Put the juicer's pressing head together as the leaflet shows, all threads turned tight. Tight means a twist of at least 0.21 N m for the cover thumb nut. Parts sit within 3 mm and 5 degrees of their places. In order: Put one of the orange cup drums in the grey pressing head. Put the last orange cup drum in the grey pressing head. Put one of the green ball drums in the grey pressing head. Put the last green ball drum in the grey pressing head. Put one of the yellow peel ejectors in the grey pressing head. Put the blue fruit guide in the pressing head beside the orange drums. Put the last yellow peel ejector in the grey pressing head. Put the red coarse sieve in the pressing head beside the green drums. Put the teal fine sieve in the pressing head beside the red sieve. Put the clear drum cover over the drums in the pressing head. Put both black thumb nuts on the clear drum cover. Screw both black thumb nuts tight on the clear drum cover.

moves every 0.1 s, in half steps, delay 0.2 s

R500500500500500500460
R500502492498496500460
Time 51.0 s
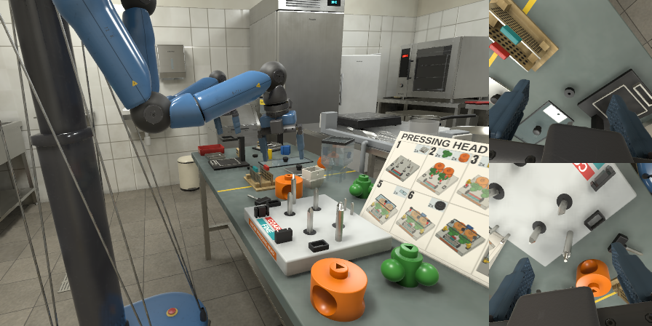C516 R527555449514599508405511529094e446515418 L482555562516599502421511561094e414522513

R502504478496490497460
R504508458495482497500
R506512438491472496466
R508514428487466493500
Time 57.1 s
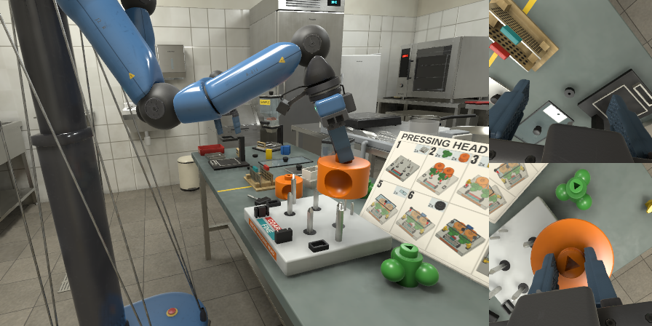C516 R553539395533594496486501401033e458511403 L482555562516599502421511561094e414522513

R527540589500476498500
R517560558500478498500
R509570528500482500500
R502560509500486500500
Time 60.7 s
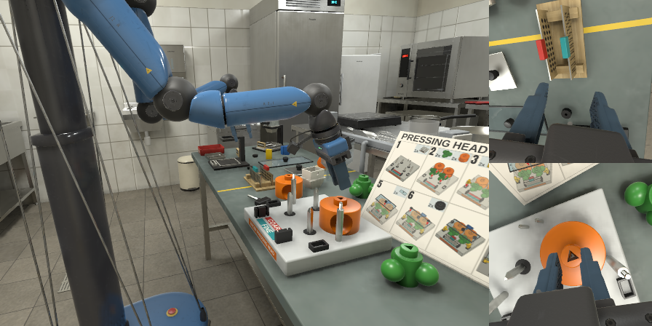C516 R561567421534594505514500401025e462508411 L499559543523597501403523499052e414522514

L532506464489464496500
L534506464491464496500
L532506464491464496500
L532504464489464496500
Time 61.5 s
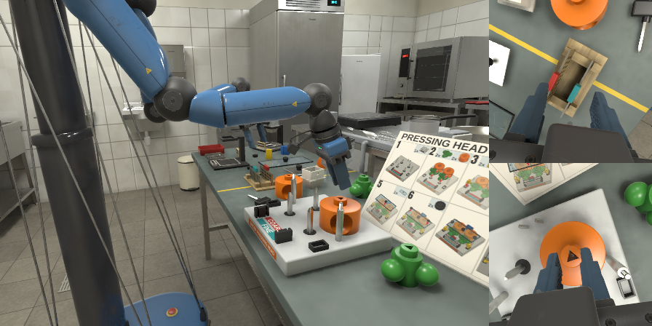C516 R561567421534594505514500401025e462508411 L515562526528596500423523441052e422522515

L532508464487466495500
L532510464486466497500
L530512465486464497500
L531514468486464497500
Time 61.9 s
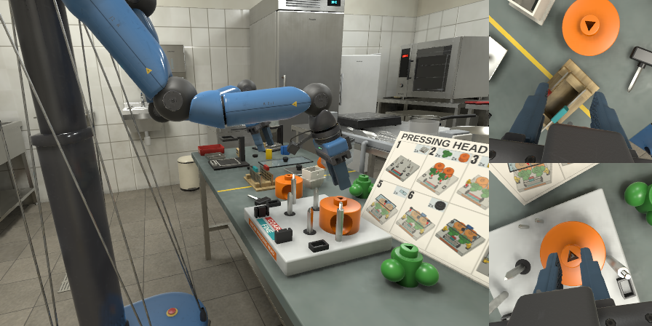C516 R561567421534594505514500401025e462508411 L522564519531595499442518420052e426522515

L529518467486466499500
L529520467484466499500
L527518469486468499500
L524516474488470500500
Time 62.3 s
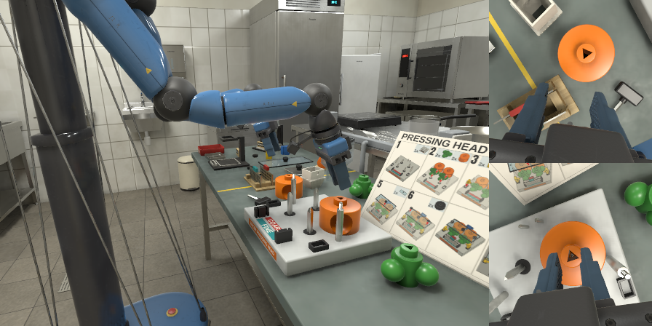C516 R561567421534594505514500401025e462508411 L529568511533594498466509406052e431521514

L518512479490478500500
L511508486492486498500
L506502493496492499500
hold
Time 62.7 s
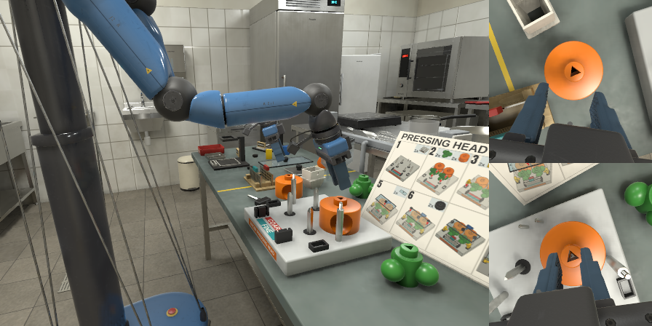C516 R562567421534594505514500401025e462508411 L534571506534594496486501401052e435520513

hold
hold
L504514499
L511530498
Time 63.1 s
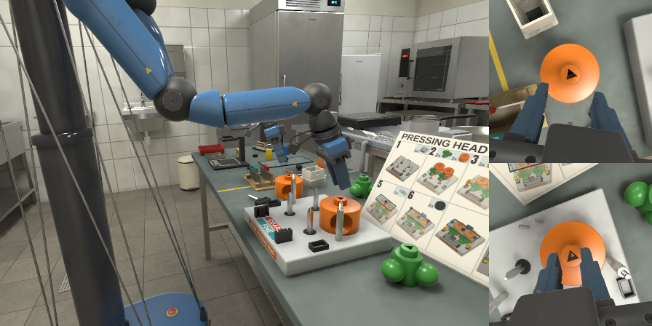C516 R561567421534594505514500401025e462508411 L535571505534594496488500401052e435520513

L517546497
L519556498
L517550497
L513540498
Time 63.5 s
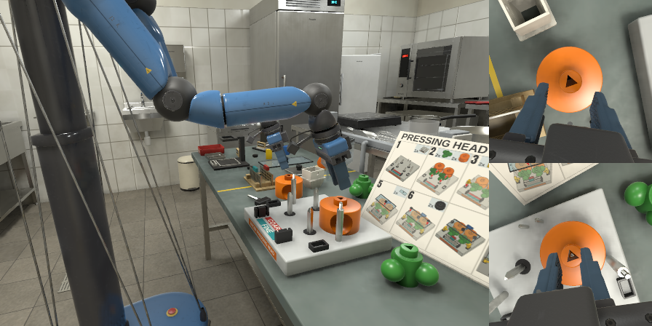C516 R561567421534594505514500401025e462508411 L538581505534594496488500401052e439519513

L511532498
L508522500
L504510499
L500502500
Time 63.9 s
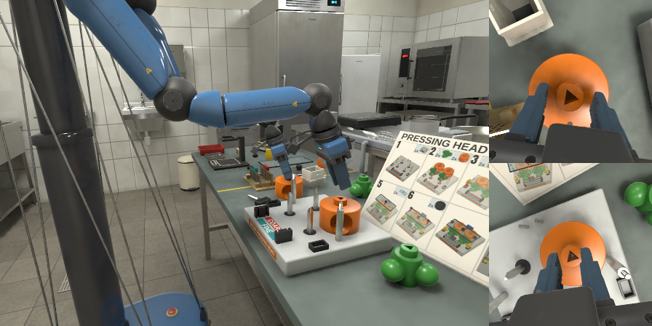C516 R562567421534594505514500401025e462508411 L540588504534594496488500401052e442518512

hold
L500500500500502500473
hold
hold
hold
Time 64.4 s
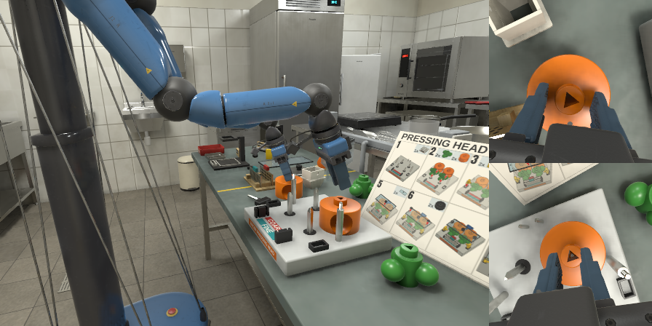C516 R561567421534594505514500401025e462508411 L541589504534594496487500401051e443518512

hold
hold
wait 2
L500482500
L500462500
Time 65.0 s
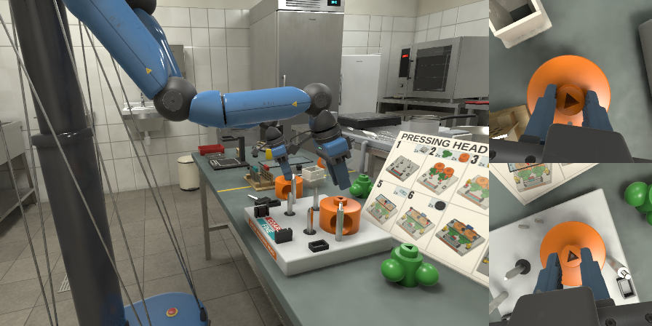C516 R561567421534594505514500401025e462508411 L541589504534594496487500401034e443518512

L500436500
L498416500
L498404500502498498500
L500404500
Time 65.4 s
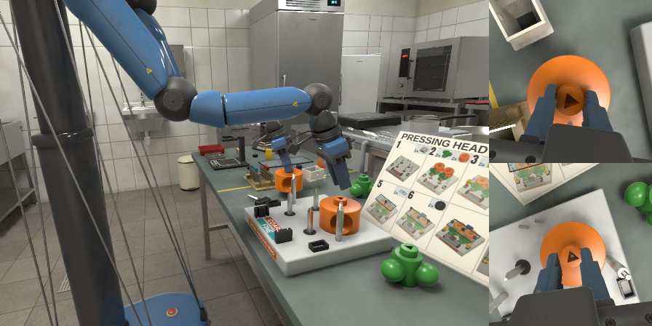C516 R562567421534594505514500401025e462508411 L541577504534594496487500401034e441519513

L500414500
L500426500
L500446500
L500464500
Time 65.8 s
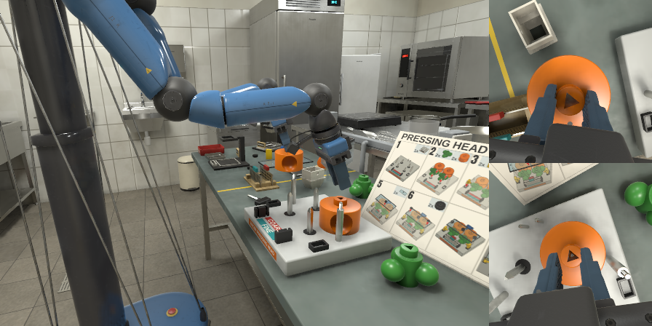C516 R562567421534594505514500401025e462508411 L540558504534594497488501401034e442518512

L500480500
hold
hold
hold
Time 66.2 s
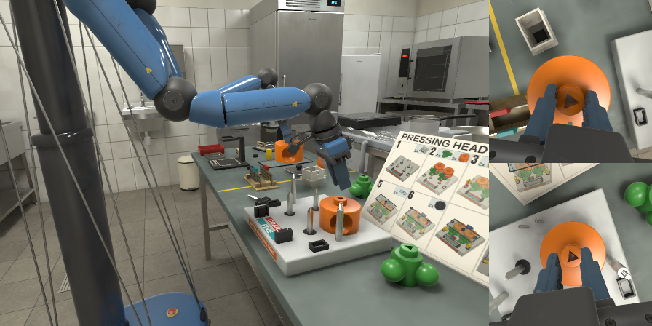C516 R562567421534594505514500401025e462508411 L541553504534594497488501401034e443518512

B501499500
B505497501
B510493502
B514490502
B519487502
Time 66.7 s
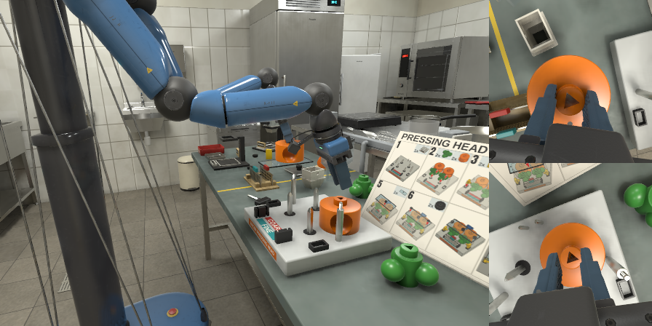C516 R562566421534594505514500401025e463508411 L541553504534594497488501401034e444518512

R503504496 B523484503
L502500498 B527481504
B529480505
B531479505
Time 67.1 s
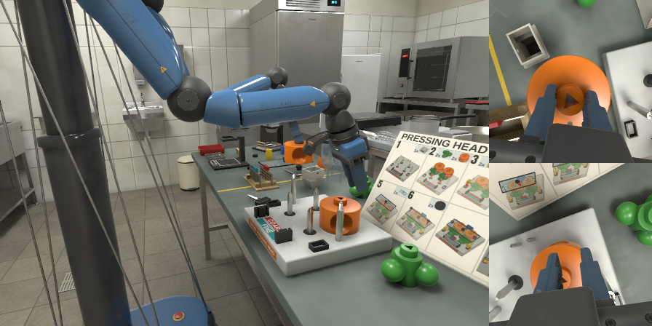C516 R574567415534594505515500401025e474508403 L552554498534594497489501401034e454518504

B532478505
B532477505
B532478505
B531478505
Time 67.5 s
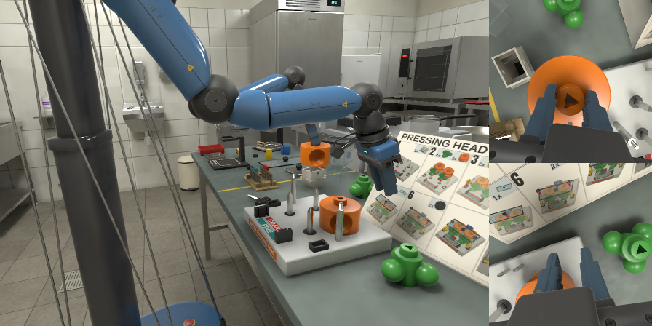C516 R586567409534594505516500401025e485508397 L563554491534594498490501400034e464518498

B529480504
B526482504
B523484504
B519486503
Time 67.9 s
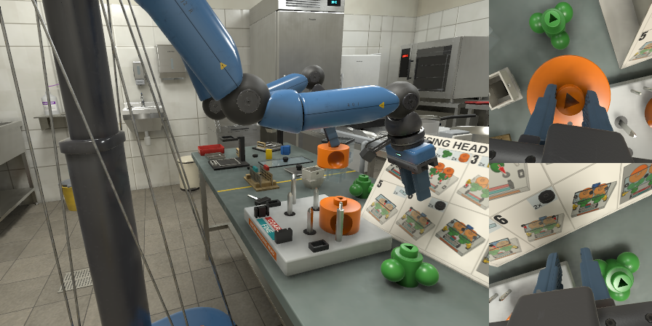C516 R602567401534594506518500402025e503508387 L578554483534594498492501400034e480518487

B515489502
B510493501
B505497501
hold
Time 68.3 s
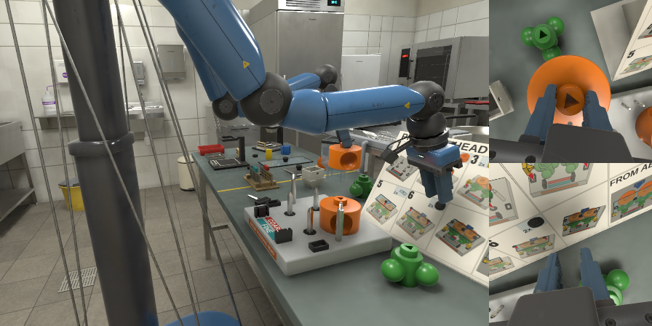C516 R609567397533594506518500402025e509508383 L584554480534594499493501400034e486518483

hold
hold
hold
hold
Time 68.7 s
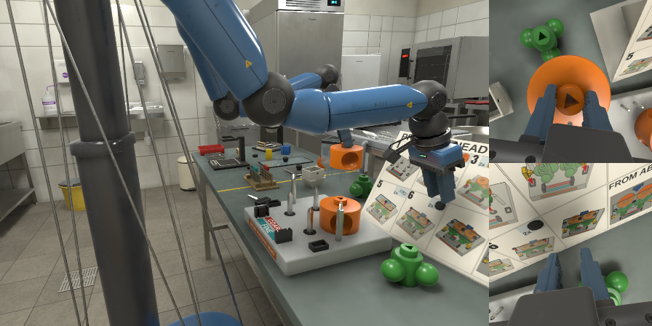C516 R609567398534594506519500402025e511508383 L584554480534594498493501400034e487518483

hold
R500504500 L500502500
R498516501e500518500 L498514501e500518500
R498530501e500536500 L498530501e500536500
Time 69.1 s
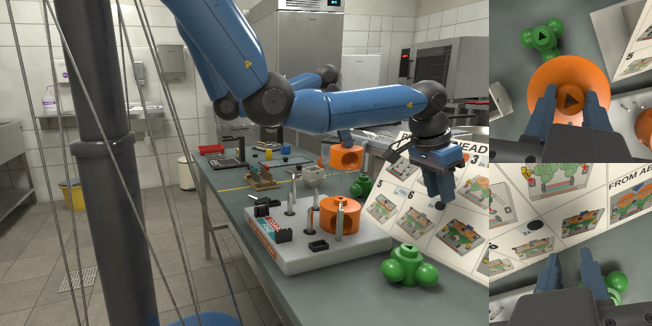C516 R610567397534594506519500402025e510508383 L585554480534594499493501400034e487518483

R498538500e500544500 L498538500e500544500
R500534498e500538500 L500532498e500538500
R500522498e500524500 L500520498e500524500
hold
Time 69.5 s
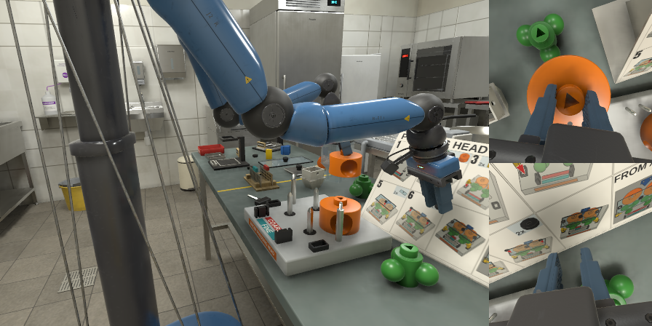C516 R609575398534594506519500402025e510516383 L584562480534594498493501400034e487526483

hold
hold
hold
hold
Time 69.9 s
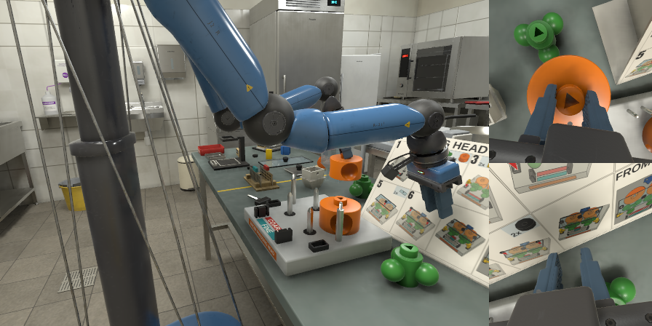C516 R609576397534594506519500402025e510517383 L585563480534594499493501400034e487527483

L490488491500502500500
R500500500 L477478478
L460466461500504500500
L445462449498508500500
